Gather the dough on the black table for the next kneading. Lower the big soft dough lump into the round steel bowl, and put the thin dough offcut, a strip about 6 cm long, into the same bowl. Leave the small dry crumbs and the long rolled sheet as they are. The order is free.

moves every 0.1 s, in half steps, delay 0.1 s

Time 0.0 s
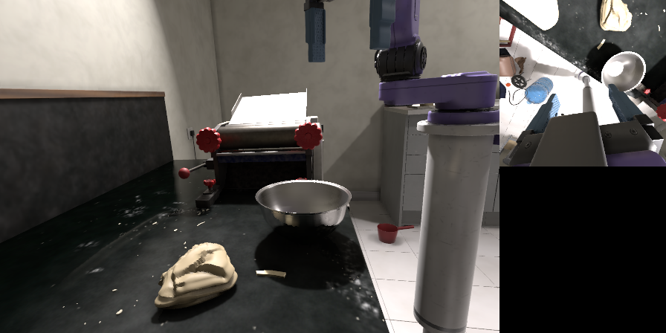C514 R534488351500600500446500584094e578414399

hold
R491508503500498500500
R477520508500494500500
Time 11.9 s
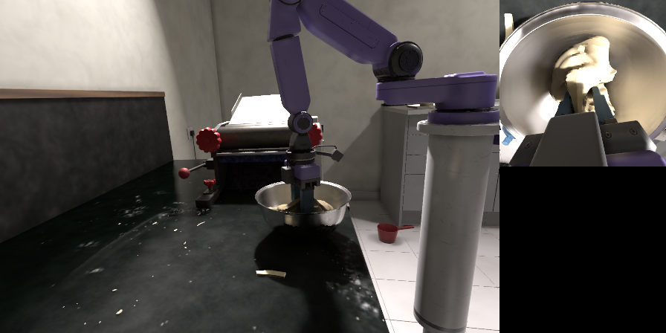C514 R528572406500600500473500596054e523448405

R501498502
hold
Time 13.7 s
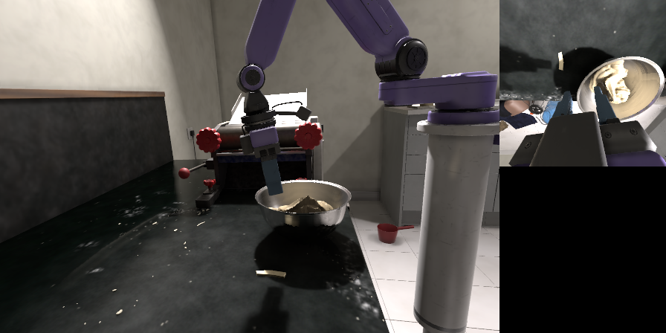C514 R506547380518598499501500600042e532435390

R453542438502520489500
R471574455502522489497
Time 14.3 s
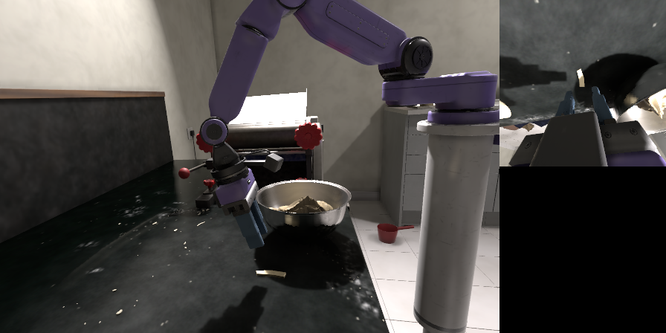C514 R500572369530595496523497597035e517460381

R512556498501506497500
R512538498
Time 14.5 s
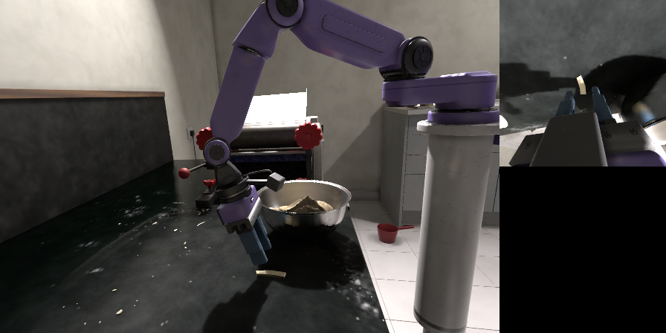C514 R502579369531595496525496597035e515466380

R507522502
R503512501
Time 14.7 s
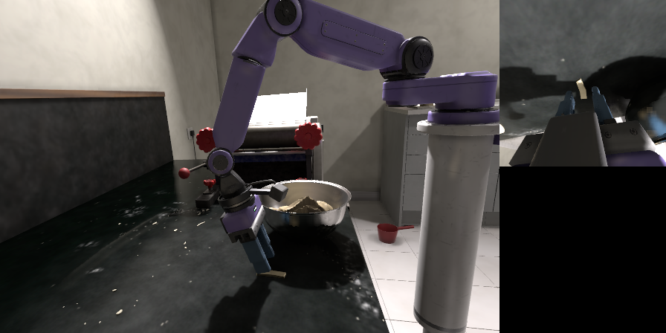C514 R503582369531595496525496597035e515468380

R500504500
hold
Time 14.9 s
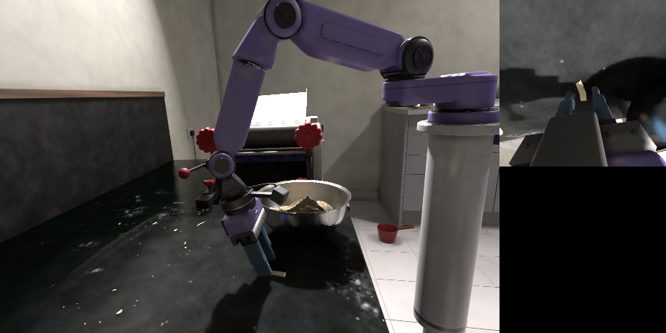C514 R503582369531595496525496597035e515468380

R500500500
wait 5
R502502499500500500493
R502506499
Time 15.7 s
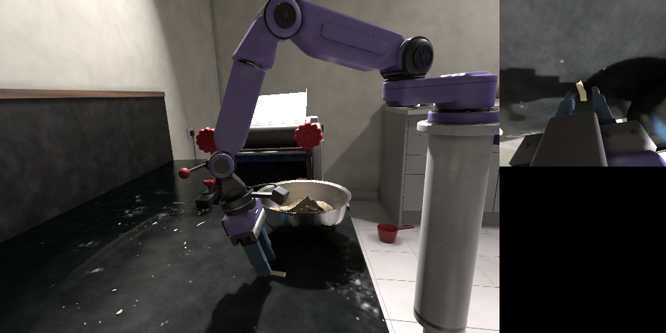C514 R503582369531595496525496597035e515468380

R504510499
R504510501
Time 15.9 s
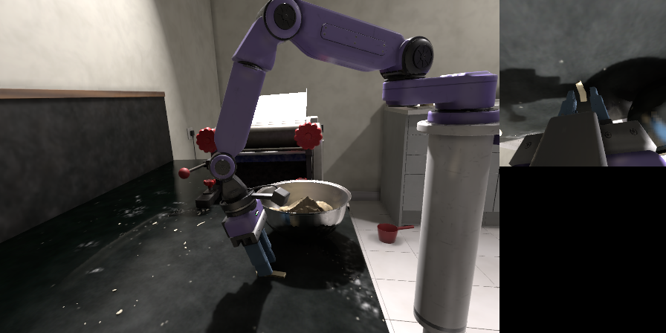C514 R503583369531595496525496597028e515469380

R504510501
R502510499
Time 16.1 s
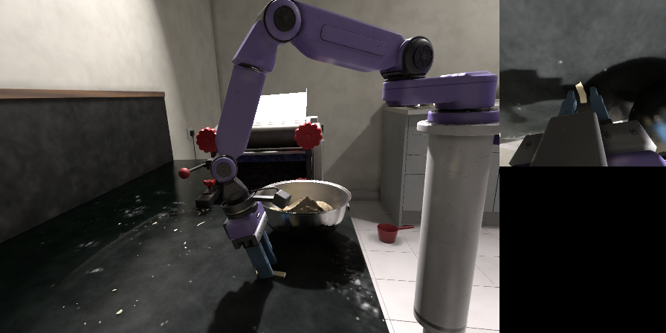C514 R504585369531595496525496597028e514470380

R499510498
R500510500
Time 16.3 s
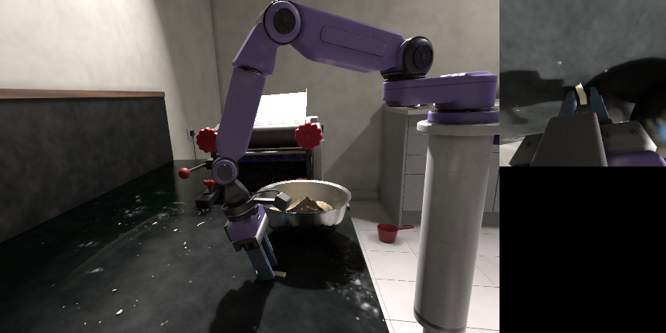C514 R504585369531595496525496597028e514470380

R500500500
hold
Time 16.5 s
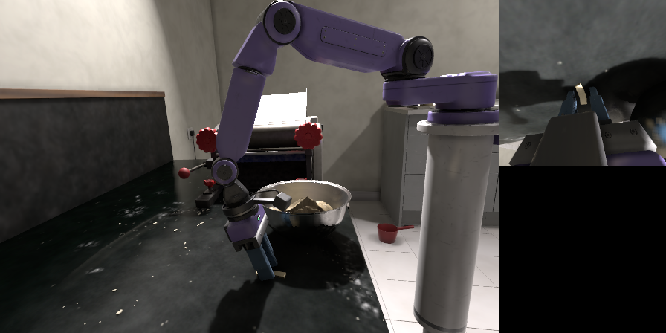C514 R504585369531595495525496597028e514470380

hold
hold
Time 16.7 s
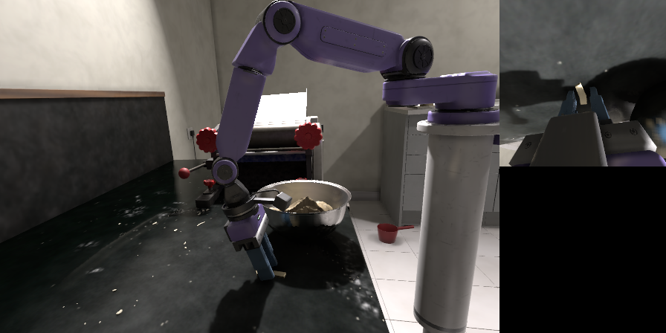C514 R504585369531595496525496597028e514470380

hold
hold
R500500500500500500497
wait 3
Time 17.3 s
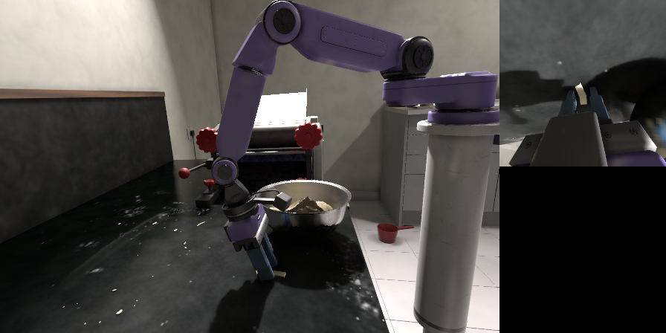C514 R504585369531595496525496597027e514470380

R500500500500500500497
hold
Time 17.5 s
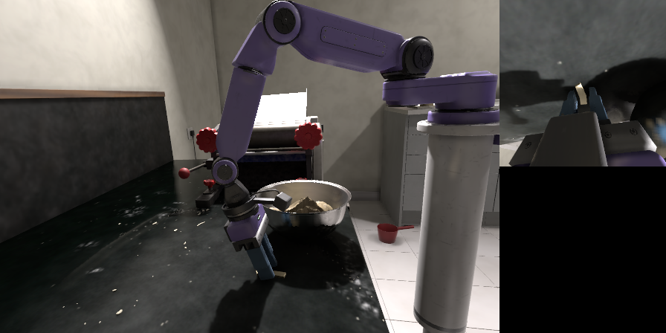C514 R504585369531595496525496597022e514470380

R500500500500500500497
hold
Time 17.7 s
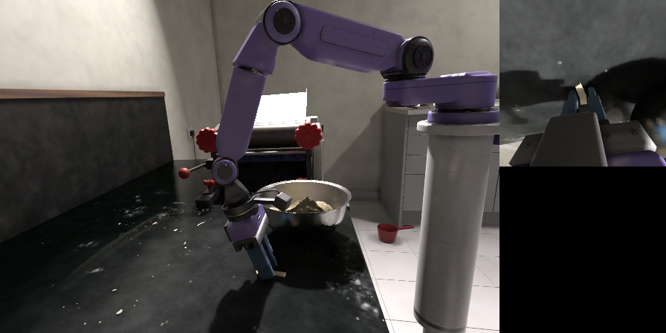C514 R504585369531595496525496597019e514470380

R500500500500500500497
hold
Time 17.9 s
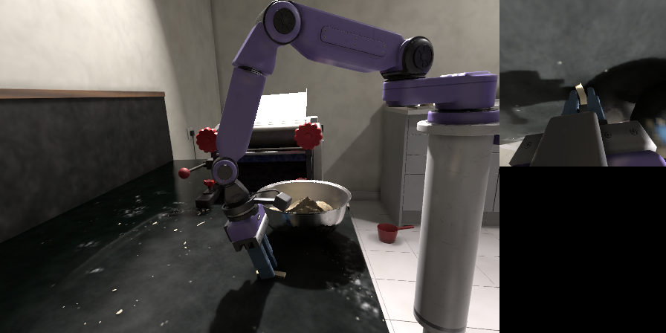C514 R504585369531595496525496597016e514470380

R500500500500500500497
hold
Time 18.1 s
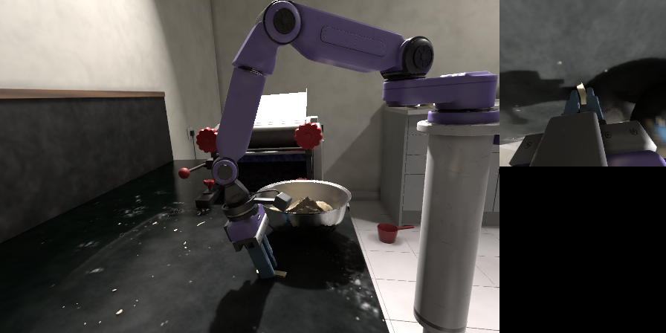C514 R504585369531595496525496597014e514470380

R500500500500500500497
hold
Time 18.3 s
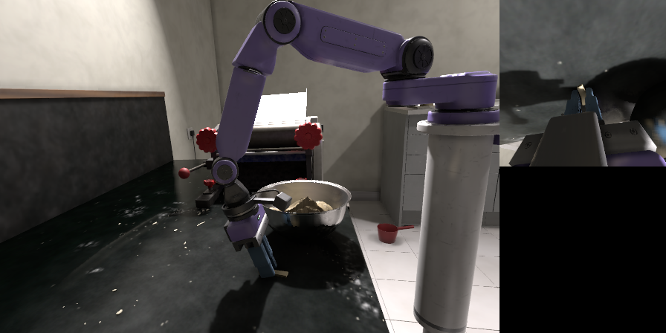C514 R504585369531595496525496597011e514470380

R500502500500500500497
hold
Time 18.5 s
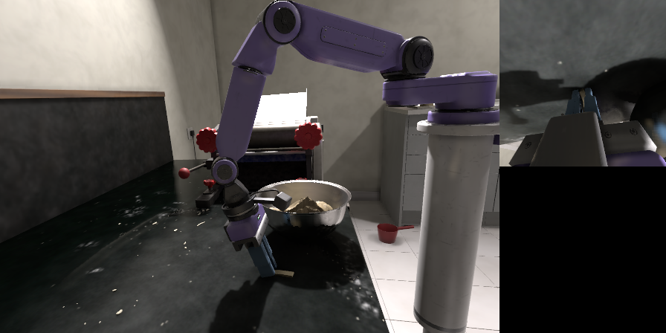C514 R504585369531595496525496597009e514470380

R502502499500500500497
R500500500
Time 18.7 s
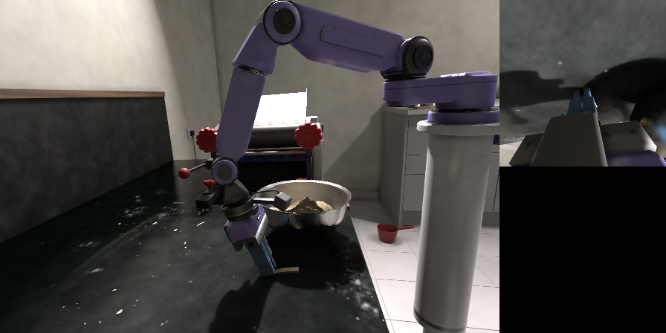C514 R504585369531595496525496597000e514470380

R500500500
hold
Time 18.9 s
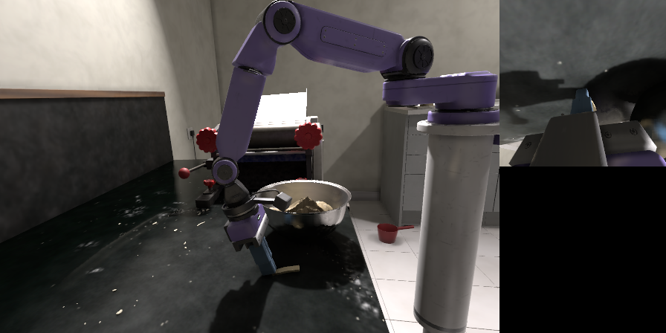C514 R504585369531595496525496597000e514470380

R500498500503498501500
R498494501506494504500
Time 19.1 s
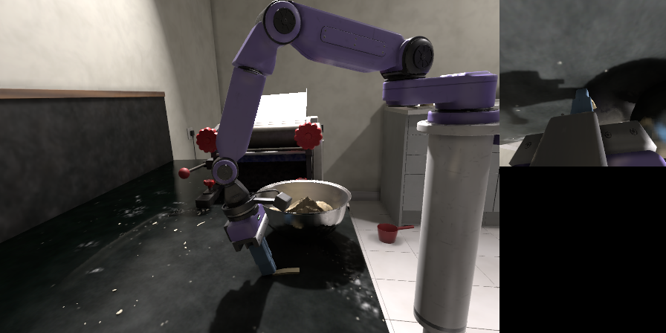C514 R504585369531595496525496597000e514470379

R499490503513490506500
R501488504520486508500
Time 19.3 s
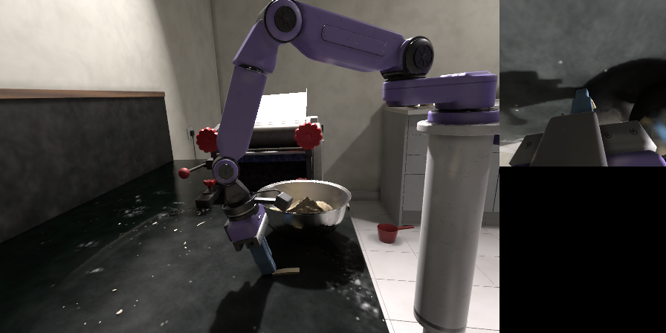C514 R504584369529596500522493597000e515468377

R504486505522482509500
R507488508525480510500
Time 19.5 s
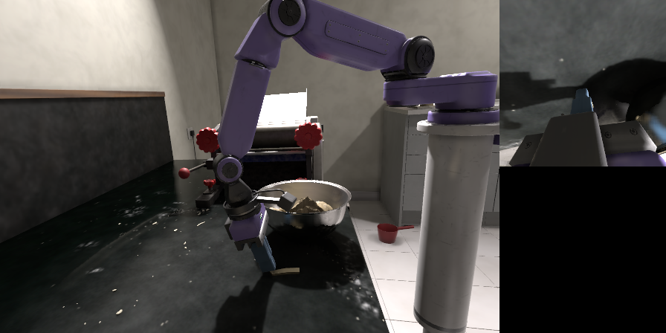C514 R504583370526596510517486598000e517466373

R510492509526480512500
R513494512526480512500
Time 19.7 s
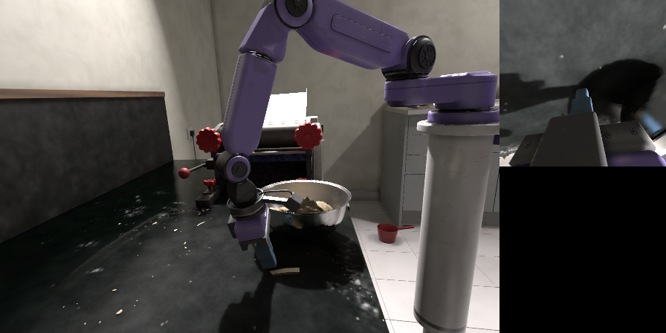C514 R505581371519595523508475596000e519465369

R515496512527480511500
R517496511527480511500
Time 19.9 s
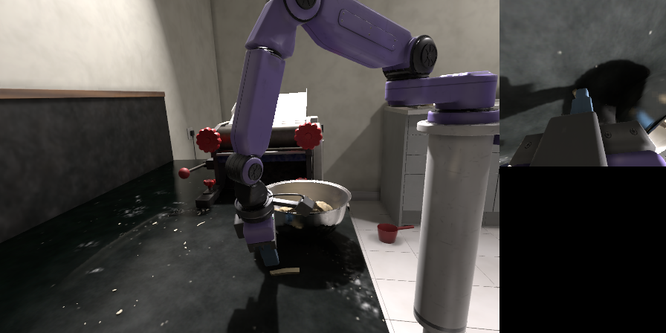C514 R506581372514594531504468595000e521465364

R517496513527480511500
R515496514525480510500
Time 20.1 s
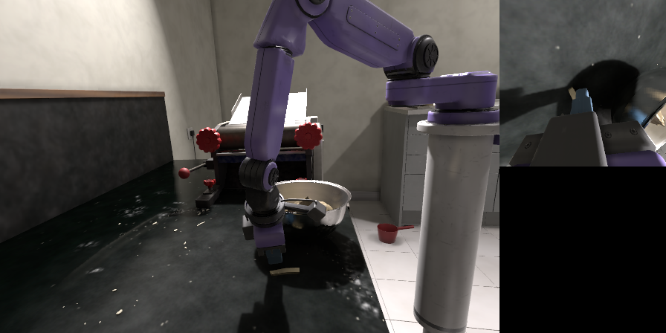C514 R508581373507590542498458591000e523465359

R513498512523482511500
R508500510520484510500
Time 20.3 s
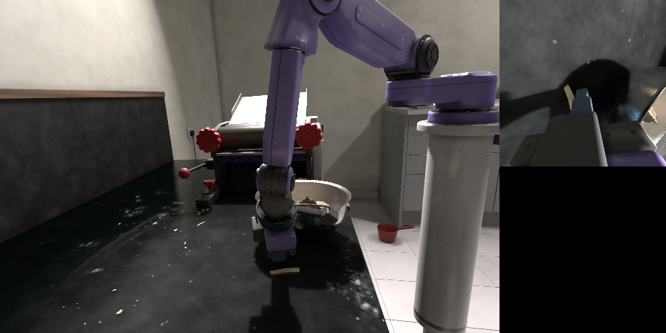C514 R510580375498585552492448585000e526466355

R505506509515488507500
R505514507
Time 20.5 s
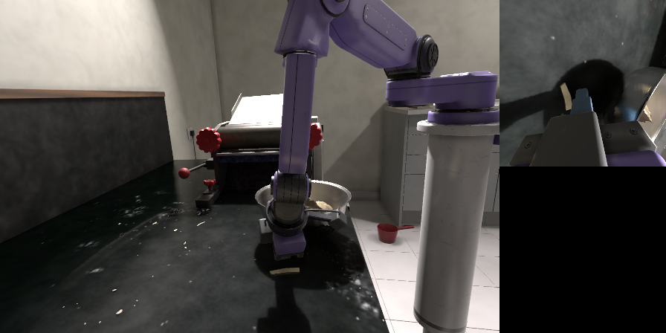C514 R511580376494582557490443582000e527469353

R504514505
R503508503502500499500
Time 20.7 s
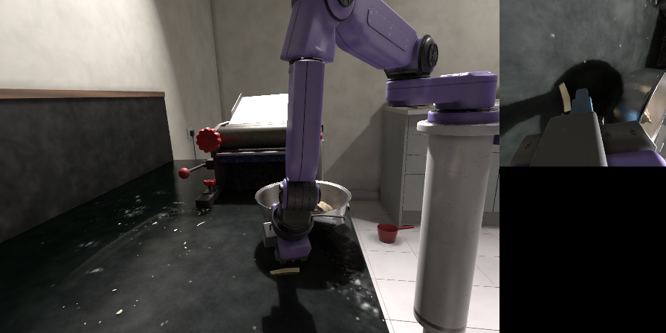C514 R511582377492581558490442580000e527470352

hold
hold
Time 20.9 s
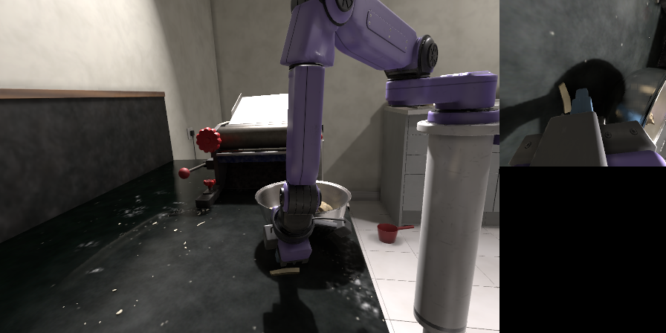C514 R511583377492581559489441580000e527471352

hold
R499502498
R499506498
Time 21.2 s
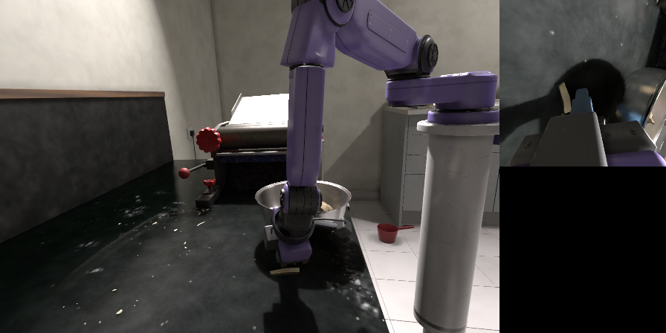C514 R511583377492581559489441580000e527471352

R501510497
R501512496
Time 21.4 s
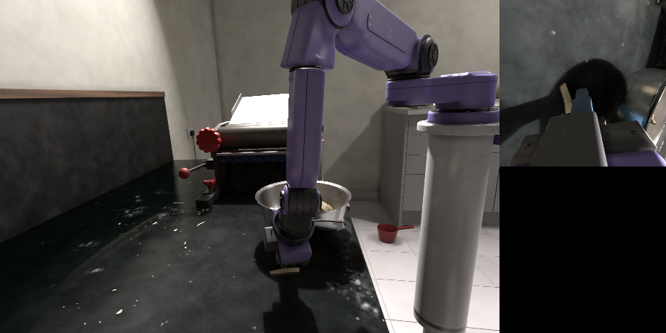C514 R512584376492581559489441580000e527472352

R501512496
R499510498
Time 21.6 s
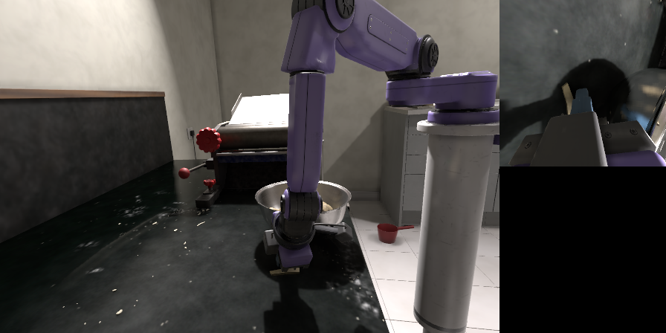C514 R511585376492581559489441580000e527473351

R500500500
hold
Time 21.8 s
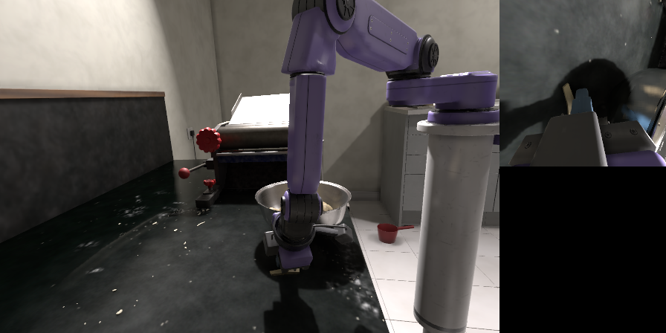C514 R511585376492581559489441580000e527473351

hold
hold
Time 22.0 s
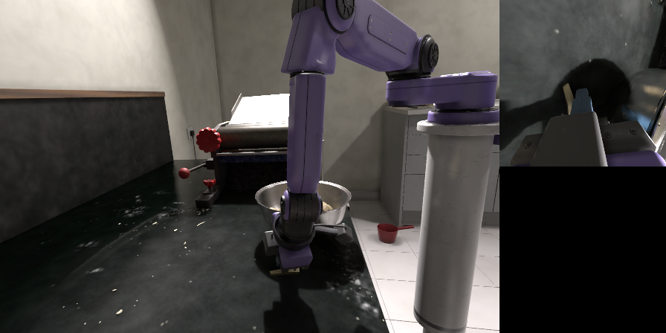C514 R511585376492581559489441580000e527473351

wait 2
R503500484
R505498466
R506498457
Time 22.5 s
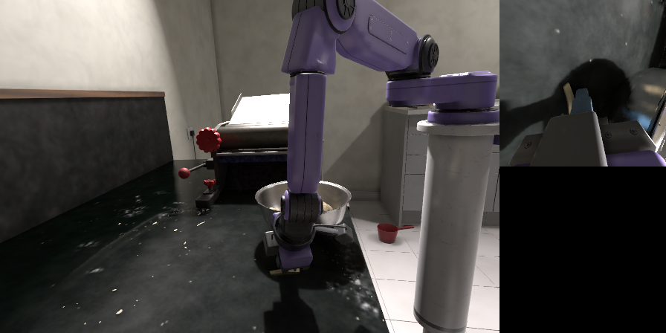C514 R512585373492581559489441580000e528473349

R505498456
R506490462
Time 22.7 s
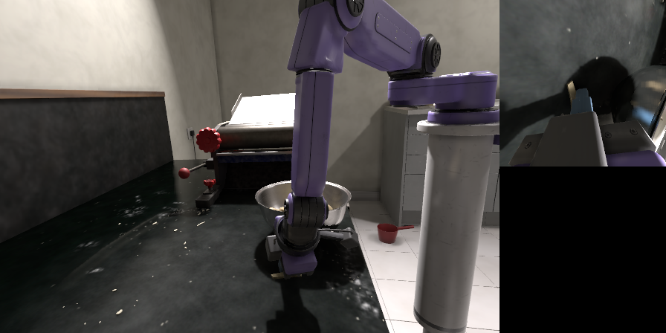C514 R512585369492581559489441580000e530473345

R504484471497500499508
R503486484489500498500
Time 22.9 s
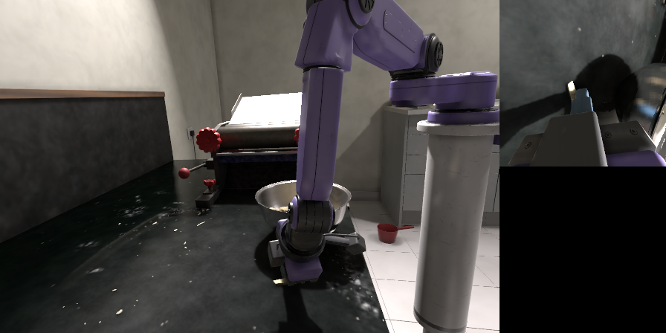C514 R513583365492581558489441580000e531472344

R501492491478502499513
R502496493471502497500
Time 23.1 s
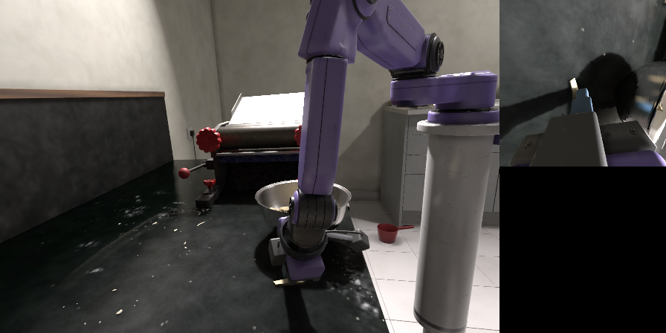C514 R513582363493585551489448585013e531468346

R503498490466502495507
R503498490464502496500
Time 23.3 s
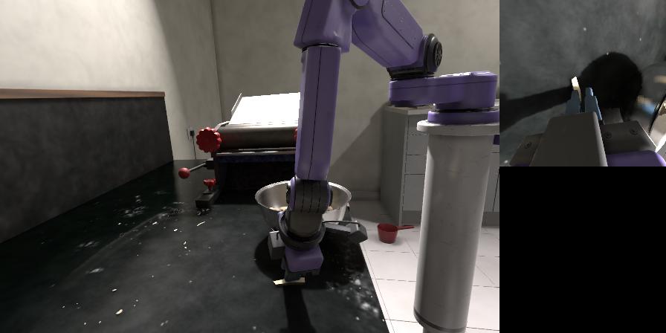C514 R514582362494590543489456589020e530464350

R502498493464502496508
R503500490464502494500
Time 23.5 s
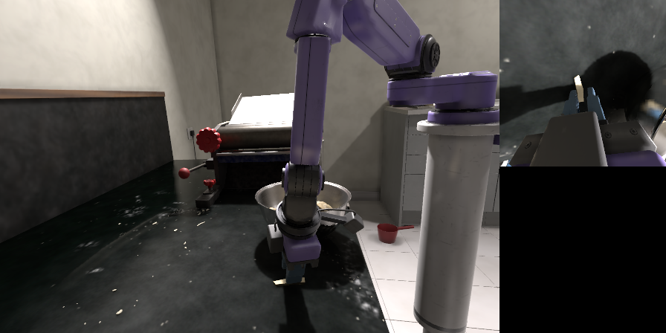C514 R514581361496595530489469595028e528461355

R503500490464502496505
R502500493473502497500
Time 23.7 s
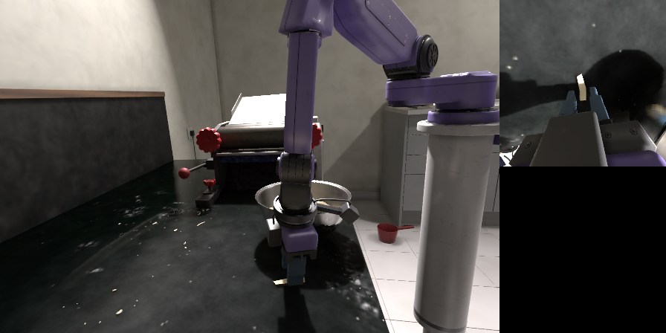C514 R514581360498599517489483598033e526459359

R500500494480502497500
R502500493484500497500
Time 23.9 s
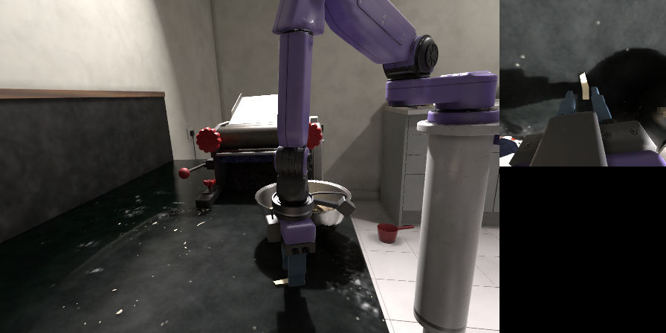C514 R514581359500600505490495599033e525458361

R501506497489500500500
R499516498494500500500
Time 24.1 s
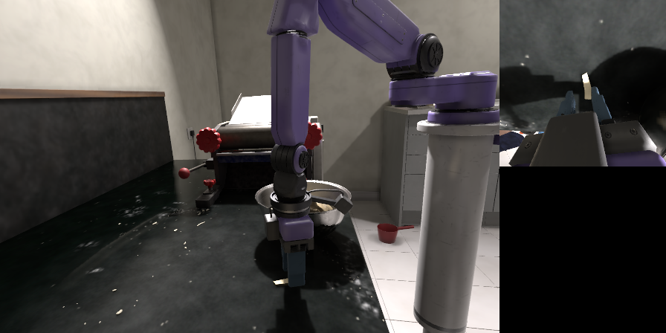C514 R514581359500600502490498600033e523458362

R500514500
R500506500
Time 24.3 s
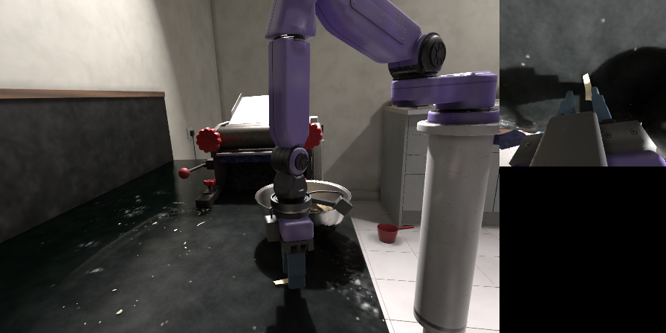C514 R514583359500600500491500600033e523460362

hold
hold
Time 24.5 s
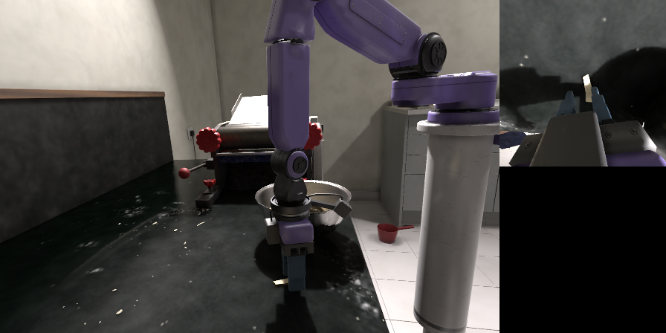C514 R514584359500600500490500600033e522460362

hold
R499500503
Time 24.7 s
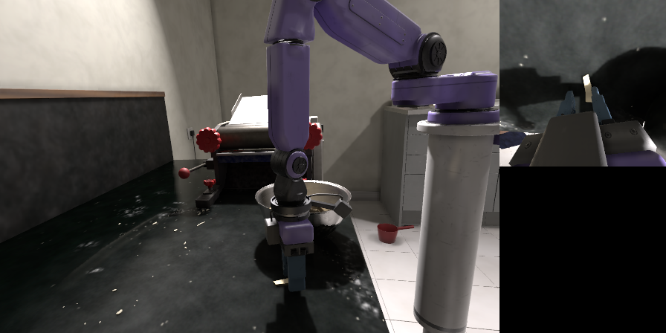C514 R514584359500600500490500600033e522460362

R498502507500502500500
R495502510
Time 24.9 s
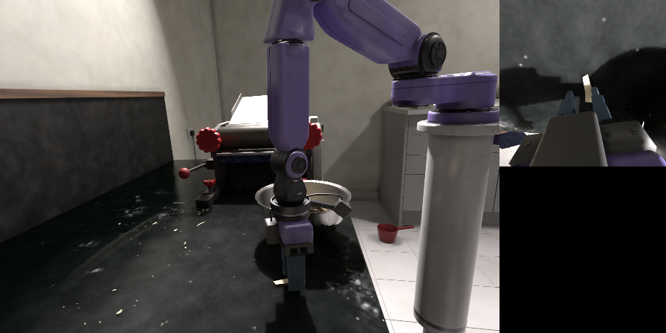C514 R514584359500600500491500600033e522460363

R495502510500502500500
R495504510500504500496
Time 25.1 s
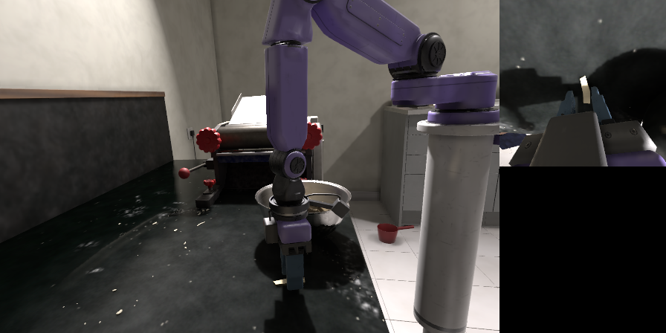C514 R514584360500600500492500600033e522460364

R498506507
R499508503
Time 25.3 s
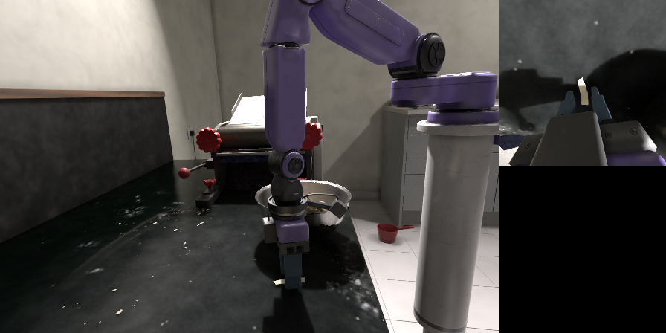C514 R513585361500600500493500600033e521461365

R500510500
R500510500
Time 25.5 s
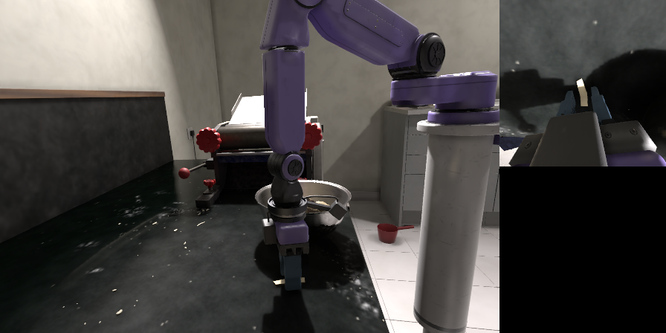C514 R513586361500600500493500600033e521462365

R500510500
R500512500
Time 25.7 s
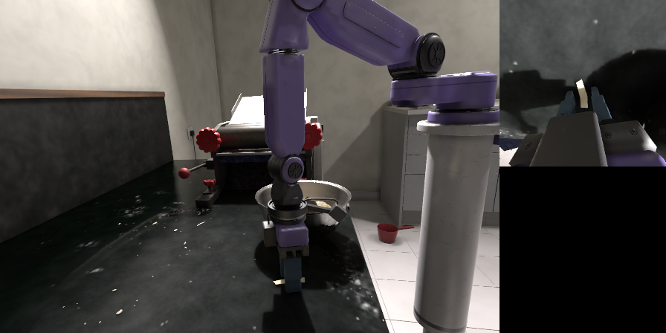C514 R513586361500600500493500600033e520462364

R500500500
hold
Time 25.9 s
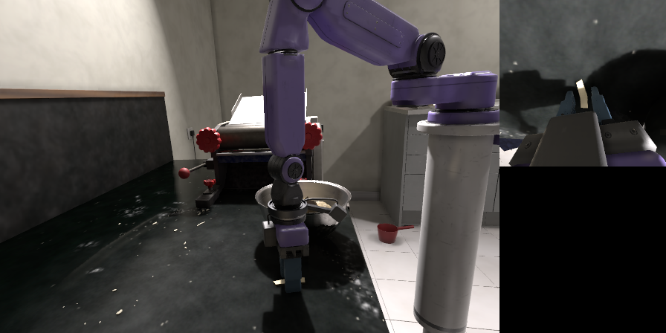C514 R513586361500600500493500600029e521462364

hold
hold
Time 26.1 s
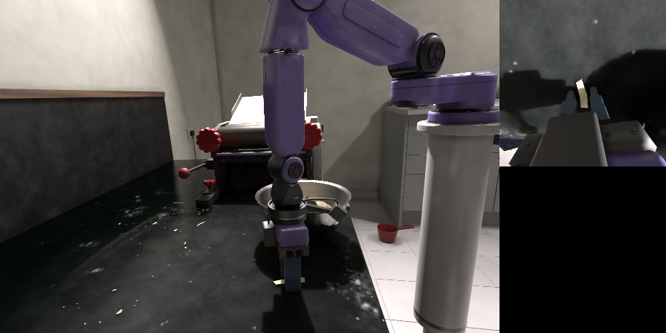C514 R513586361500600500493500600029e520462364

hold
hold
R500500500500500500497
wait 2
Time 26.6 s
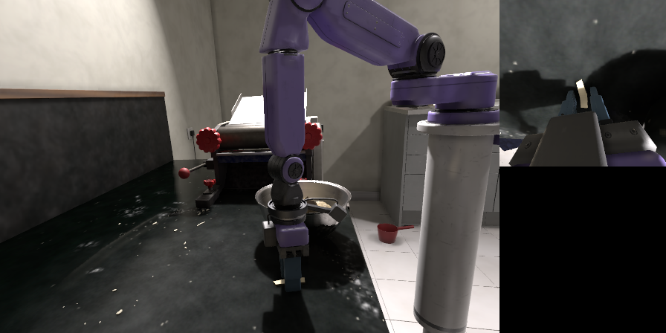C514 R513586361500600500493500600029e520462365

hold
R500500500500500500497
